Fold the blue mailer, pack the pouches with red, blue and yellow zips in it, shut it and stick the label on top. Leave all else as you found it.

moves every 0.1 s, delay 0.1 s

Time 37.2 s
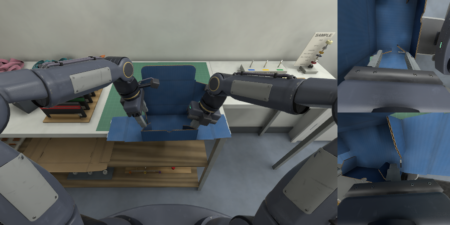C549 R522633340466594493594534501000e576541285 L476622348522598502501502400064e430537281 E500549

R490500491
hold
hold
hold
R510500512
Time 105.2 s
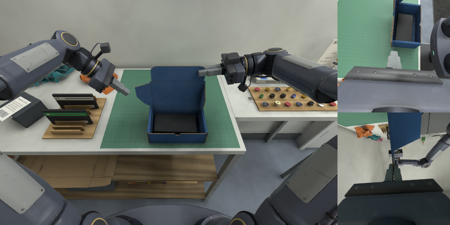C549 R525579362401517500500499400002e586547287 L463601362566575501501500400000e413544282 E500549

L531500508500500495500
L520500501
hold
L500499499
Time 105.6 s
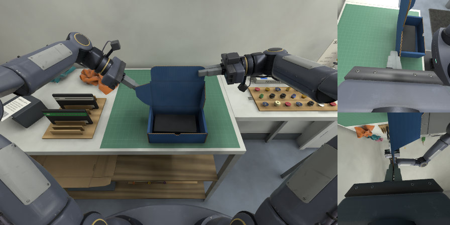C549 R524579362401517500500500400002e585546287 L472601366571570500501500400000e414548290 E500549

hold
hold
L501499489
L502499479
L506499475
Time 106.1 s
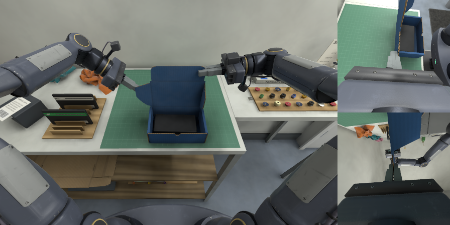C549 R525579362401517500500500400002e585546287 L472601363571571501501500400000e414547288 E500549

L510499477
L515499480
R499500499502502499500 L520499483
R499500497509502499500 L523499490
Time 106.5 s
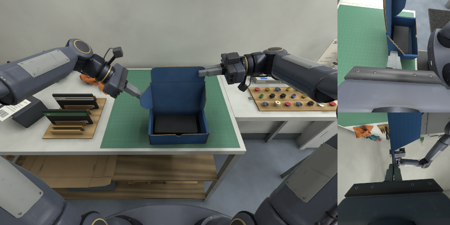C549 R525579362401517498502500400002e586547288 L477601355571571501501500400000e414543280 E500549

R499501495515502499500 L522499495
R499501489519501499500 L514498495
R499502483521500499500 L506497493
R499504478524501499500 L502498491
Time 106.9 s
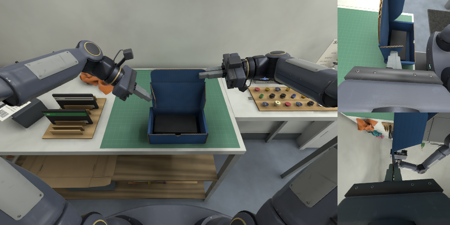C549 R525580358401516503501522402002e586545283 L484601352571571501501500400000e416542280 E500549

R499505475527501499500 L501501490
R499508474529500499500 L501504489
R499509475530499499500 L500505490
R499511477530499500500 L500506490
